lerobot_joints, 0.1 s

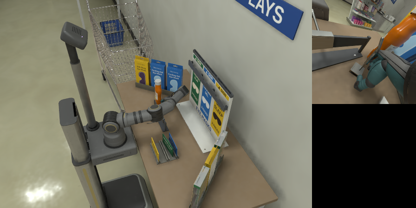R joints 17 82 75 61 144 -87 101, 466 199 21, -21 -12 -97, -51 86 0, 25, tips 13 14 90, 13 65 92, 5 37 62. Torso joints 577. Base. Camera 10 -1111 1344, 21 70 -68, 95 -30 -3
{"j1.pos": 17.0, "j2.pos": 81.7, "j3.pos": 74.7, "j4.pos": 61.2, "j5.pos": 143.7, "j6.pos": -87.0, "j7.pos": 101.5, "grip.pos": 31, "thumb_x.pos": 13.3, "thumb_y.pos": 13.5, "thumb_z.pos": 90.5, "index_x.pos": 13.2, "index_y.pos": 65.2, "index_z.pos": 91.7, "middle_x.pos": 5.3, "middle_y.pos": 36.7, "middle_z.pos": 62.3, "t1.pos": 577.3, "forward.pos": 0.0, "left.pos": 0.0, "turn_left.pos": 0.0}

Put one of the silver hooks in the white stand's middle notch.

{"j1.pos": 17.3, "j2.pos": 82.8, "j3.pos": 74.0, "j4.pos": 62.0, "j5.pos": 143.3, "j6.pos": -85.3, "j7.pos": 101.3, "grip.pos": 31, "thumb_x.pos": 13.2, "thumb_y.pos": 13.8, "thumb_z.pos": 90.4, "index_x.pos": 13.0, "index_y.pos": 65.3, "index_z.pos": 91.7, "middle_x.pos": 5.3, "middle_y.pos": 36.5, "middle_z.pos": 61.5, "t1.pos": 577.3, "forward.pos": -0.1, "left.pos": 0.1, "turn_left.pos": 0.0}
